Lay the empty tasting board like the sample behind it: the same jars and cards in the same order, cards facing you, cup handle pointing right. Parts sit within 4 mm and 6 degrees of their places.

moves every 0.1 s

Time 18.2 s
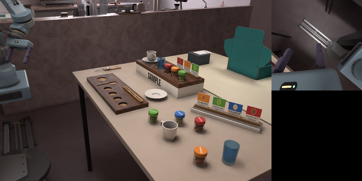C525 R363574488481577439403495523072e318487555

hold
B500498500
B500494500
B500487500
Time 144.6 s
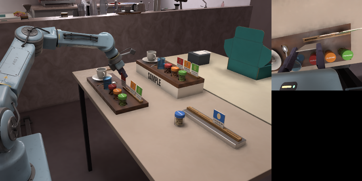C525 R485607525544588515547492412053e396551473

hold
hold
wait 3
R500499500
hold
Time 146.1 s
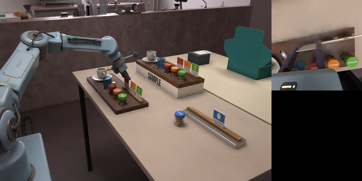C525 R489612528545588515546491412053e399556475

R500503501502500503500
R503505499503500505500
R504507499503500507500
R504506499502500508500
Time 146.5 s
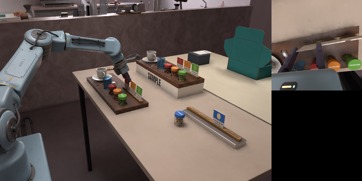C525 R490613527539590518547497412053e403554474

R502503500501500505500
hold
hold
hold
hold
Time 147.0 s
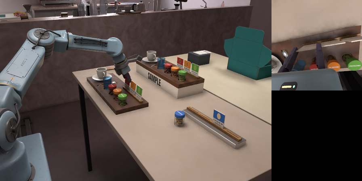C525 R491614527535592519547500412053e406553474

R500501500500500501510
R500501500500500501504
R500500500500500500500
hold
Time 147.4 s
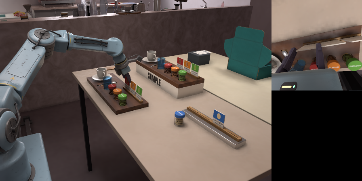C525 R491614527535592518547500412057e406553474

R501494501
R503485501
R508481498502500497500
R517486493504500493500
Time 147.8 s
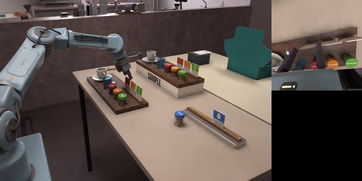C525 R492609527536591520547500412057e407551473

R518498491504500492500
R511511492503500494500
R502514495
R497508497
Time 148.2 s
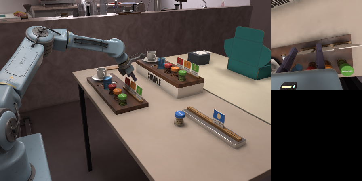C525 R497612524544587524547501412057e405551473

R496502498500500499500
R497500499
hold
hold
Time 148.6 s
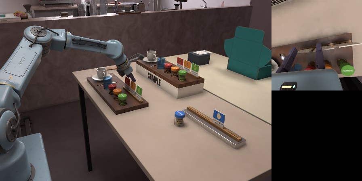C525 R496612524545586524547500412057e404551473

R500500500
R500500499
R499500497
R498500496
R499500496
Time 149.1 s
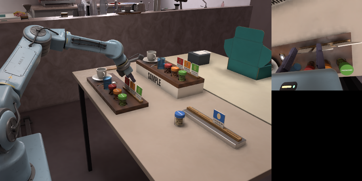C525 R496612523544586524547500412057e403550473

R500500496
R500500496
R500500496
R500501496
